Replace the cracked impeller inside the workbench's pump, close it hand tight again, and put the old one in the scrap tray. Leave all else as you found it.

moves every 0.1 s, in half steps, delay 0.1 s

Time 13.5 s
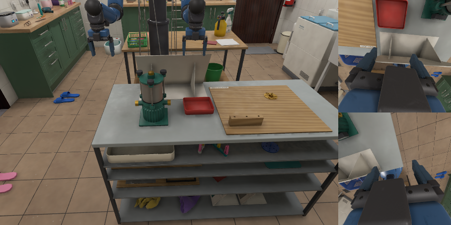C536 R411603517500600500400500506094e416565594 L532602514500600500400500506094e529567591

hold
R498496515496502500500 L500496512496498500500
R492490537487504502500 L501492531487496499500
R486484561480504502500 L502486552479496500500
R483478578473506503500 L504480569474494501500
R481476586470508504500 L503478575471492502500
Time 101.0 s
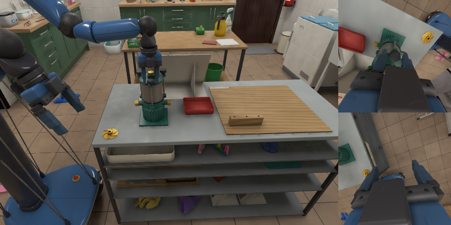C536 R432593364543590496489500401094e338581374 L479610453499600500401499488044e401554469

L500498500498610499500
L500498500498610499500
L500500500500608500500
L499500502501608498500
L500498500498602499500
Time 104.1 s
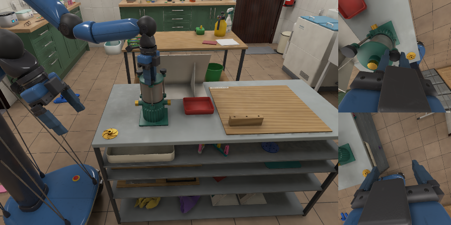C536 R432593364543590496489500401094e338581374 L479610453500600500458500409030e401555469

L502498501500392500500
L502498501500392500500
L502498501500390500500
L502498501500390500500
L502498501500390500500
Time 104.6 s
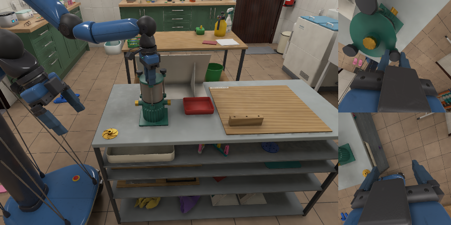C536 R432593364543590496489500401094e338581374 L479610453500600500557500418030e401555469

L502498501499390502500
L502498501499392502500
L502498501500392500500
L501498503502390501500
L501498503502390501500
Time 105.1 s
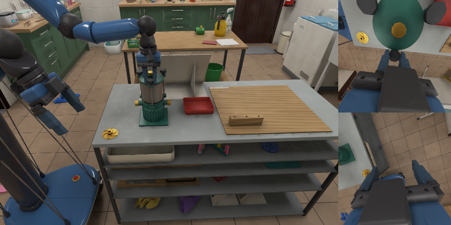C536 R432593364543590496489500401094e338581374 L479610452500600499600500508030e401555469

L501498503500390500500
L501498503500398500500
L501498503500410500500
L499498502500436500500
L499498502500470500500
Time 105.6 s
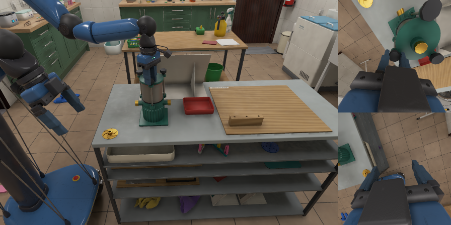C536 R432593364543590496489500401094e338581374 L479610453501600500552500585030e401555469

hold
hold
L499498502500500500515
L499498502500500500513
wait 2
L500500500
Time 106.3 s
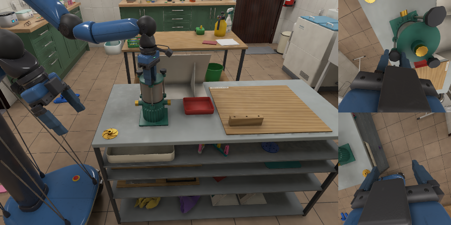C536 R432593364543590496489500401094e338581374 L479610453501600500546500589040e401555469

hold
L500500500500508500500
L498500499500548500500
L498500499500588500500
L500498500500604500500
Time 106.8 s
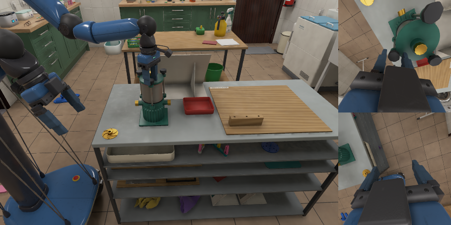C536 R432593364543590496489500401094e338581374 L479610453501600500559500581043e401555469

L500498500500608500500
L500500500500610500500
L500500500500610500500
L500498500500608500500
L498498499500608500500
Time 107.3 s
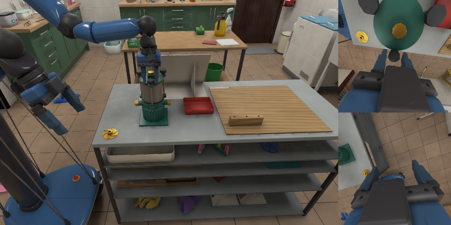C536 R432593364543590496489500401094e338581374 L479610453500600500600500491043e401554469

L500500500500610500500
L500500500500610500500
L500498500500608500500
L497500501500608500500
L499500502500610500500
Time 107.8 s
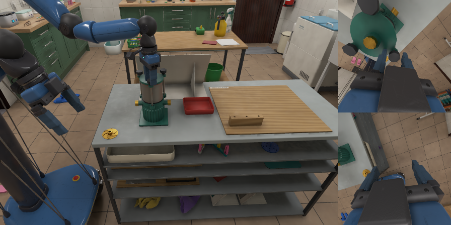C536 R432593364543590496489500401094e338581374 L479610453500600500542500409043e401554469

L500500500500610500500
L500498500500608500500
L498500499500608500500
L500500500500608500500
L500500500500610500500
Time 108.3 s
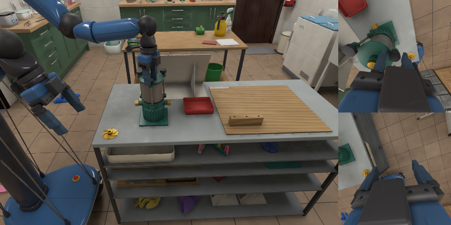C536 R432593364543590496489500401094e338581374 L479610453500600500443500418043e401554469

L500498500500610500500
L500500500500608500500
L500500500500608500500
L498500499500610500500
L498498499500610500500
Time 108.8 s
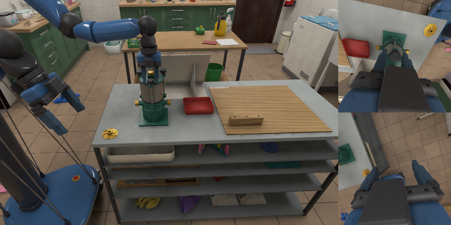C536 R432593364543590496489500401094e338581374 L479610453500600500400500508043e401554469

L499498502500608500500
L499500502500608500500
L500500500498608499500
L500500500498598499500
L500498500500580500500
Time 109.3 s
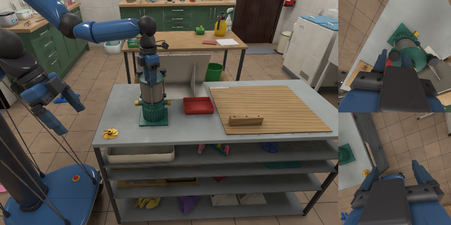C536 R432593364543590496489500401094e338581374 L479610453500600500457500590043e401554469

L500498500500546500500
hold
L500500500500502500500
L500500500500500500460
L500500500500500500460
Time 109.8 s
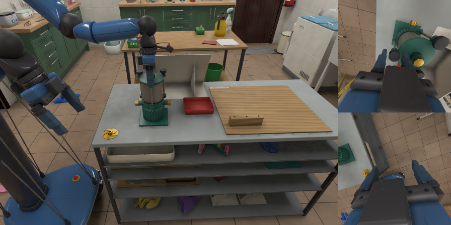C536 R432593364543590496489500401094e338581374 L479610453500600500494500600043e401554469

L500500500500500500460
L500498500500500500464
hold
hold
L499498502500492500500
L499498502500454500500
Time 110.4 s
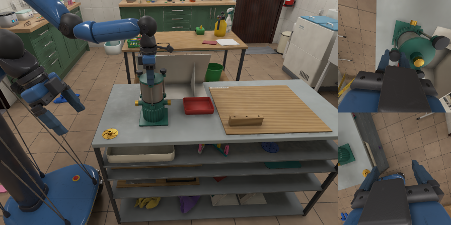C536 R432593364543590496489500401094e338581374 L479610453500600500494500600030e401554469

L499498502500412500500
L500498500500394500500
L500498500502390501500
L500498500502390501500
L500498500502392501500
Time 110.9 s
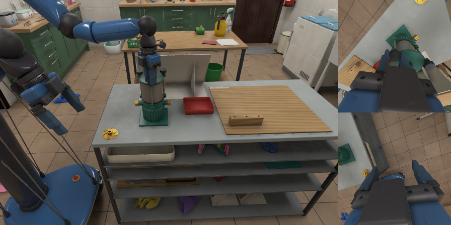C536 R432593364543590496489500401094e338581374 L479610453500600500426500568030e401554469

L500498500502392501500
L500498500502390501500
L500498500500390500500
L500498500500390500500
L501498498500390500500
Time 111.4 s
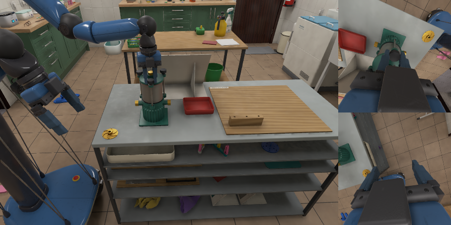C536 R432593364543590496489500401094e338581374 L479610453500600500404500470030e401555469

L501498498500392500500
L503498499500392500500
L503498499500392500500
L503498499500390500500
L502498501500390500500
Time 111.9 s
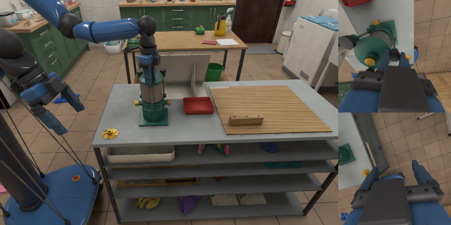C536 R432593364543590496489500401094e338581374 L479610453500600500477500403030e401555469

L502498501500390500500
L502498501500390500500
L502498501500392500500
L502498501500392500500
L502498501500390500500
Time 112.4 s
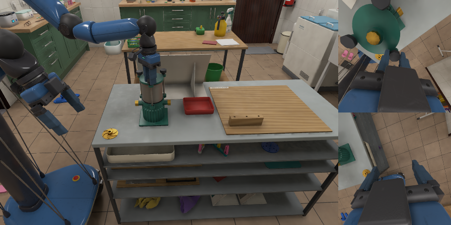C536 R432593364543590496489500401094e338581374 L479610452500600500573500432030e401555469

L502498501500390500500
L501498503500390500500
L501498503500390500500
L501498503500390500500
L501498503500394500500
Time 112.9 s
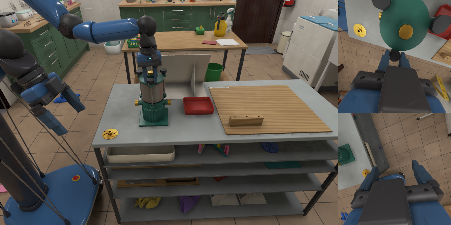C536 R432593364543590496489500401094e338581374 L479610452500600500596500529030e401555469

L501498503500404500500
L499498502500420500500
L499498502500452500500
hold
hold
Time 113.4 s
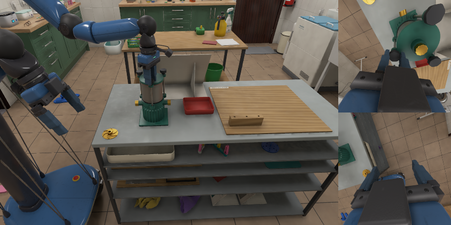C536 R432593364543590496489500401094e338581374 L479610453500600500547500588030e401555469

hold
L499498502500500500514
hold
hold
hold
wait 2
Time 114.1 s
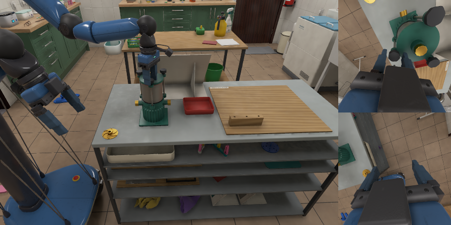C536 R432593364543590496489500401094e338581374 L479609453501600500546500589044e401555469

L500500500500526500500
L500500500500570500500
L500500500500598500500
L498500499500608500500
L498500499500610500500
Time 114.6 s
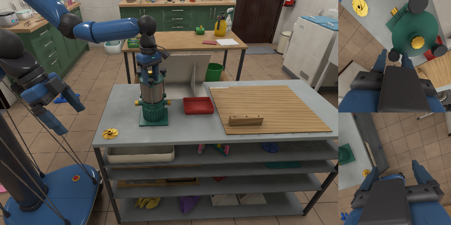C536 R432593364543590496489500401094e338581374 L479610453500600500580500560044e401555469

L500500500500608500500
L500498500500608500500
L500498500500610500500
L500500500500610500500
L500500500500608500500
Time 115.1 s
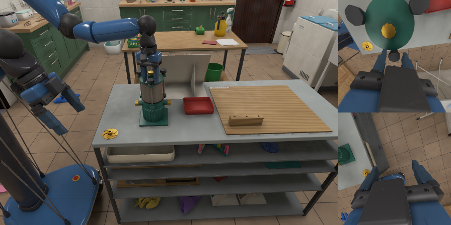C536 R432593364543590496489500401094e338581374 L479610453500600500592500460044e401555469

L500498500499608502500
L498498499499608502500
L498500499500608500500
L497502501500610500500
L500500500500610500500
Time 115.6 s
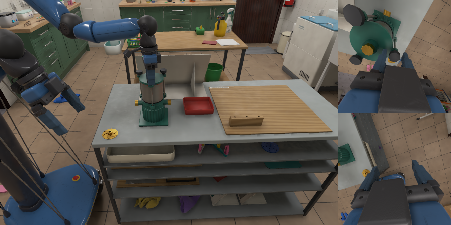C536 R432593364543590496489500401094e338581374 L479610453500600500512500401044e401554469

L500498500500610500500
L500498500500608500500
L499500502500608500500
L500500500498610499500
L500500500498610499500
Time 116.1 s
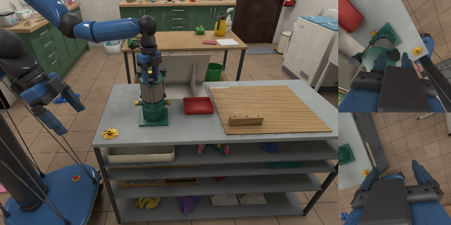C536 R432593364543590496489500401094e338581374 L479610453500600500420500440044e401554469

L500500500500608500500
L500498500500608500500
L500498500500610500500
L500500500500610500500
L498500499500608500500
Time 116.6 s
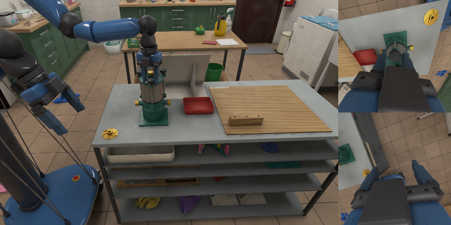C536 R432593364543590496489500401094e338581374 L479610453500600500408500539044e401554469

L498500499498608499500
L499500502498596499500
L499498502500574500500
L500498500501546498500
L501500498501520498500
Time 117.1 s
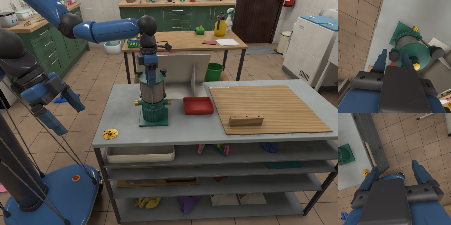C536 R432593364543590496489500401094e338581374 L479610453500600500475500597044e401554469

L500500500500504500500
hold
L500498500500500500460
L500500500500500500460
L500500500500500500460
hold
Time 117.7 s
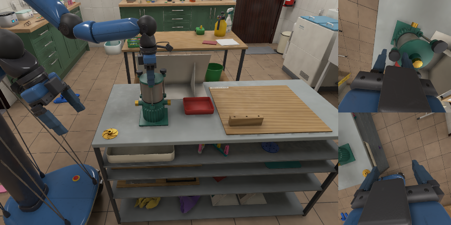C536 R432593364543590496489500401094e338581374 L479610453500600500484500599044e401554469

L500498500500500500463
hold
L499498502500474500500
L499498502500430500500
L500498500500400500500
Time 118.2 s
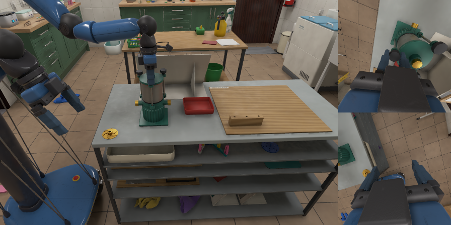C536 R432593364543590496489500401094e338581374 L479610453500600500476500597031e401554469

L498498499500392500500
L498498499500392500500
L500498500500392500500
L500498500500390500500
L500498500500390500500
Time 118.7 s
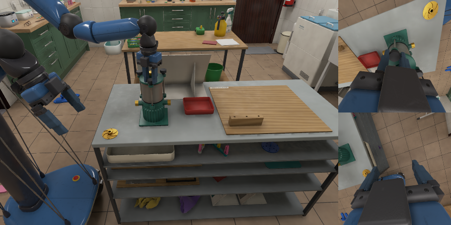C536 R432593364543590496489500401094e338581374 L479610453500600500405500533031e401554469

L500498500500392500500
L501498498500390500500
L501498498500390500500
L501498498500392500500
L503498499500390500500
